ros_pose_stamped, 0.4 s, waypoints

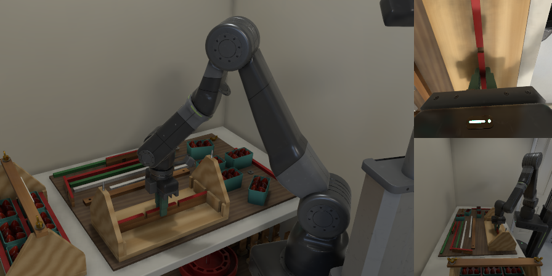R 368 326 55, 0 0 -100, -95 -31 0, 12. Base. Camera -676 552 834, 85 -29 -45, -29 -95 5
pose: {position: {x: 0.3680, y: 0.3262, z: 0.0547}, orientation: {x: 0.808, y: -0.589, z: 0.001, w: 0.001}}
gripper: {position: 0.0116}
base: {forward: 0.0000, left: 0.0000, turn_left: 0.000}

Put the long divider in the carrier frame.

pose: {position: {x: 0.3677, y: 0.3259, z: 0.0534}, orientation: {x: 0.809, y: -0.588, z: 0.000, w: 0.001}}
gripper: {position: 0.0266}
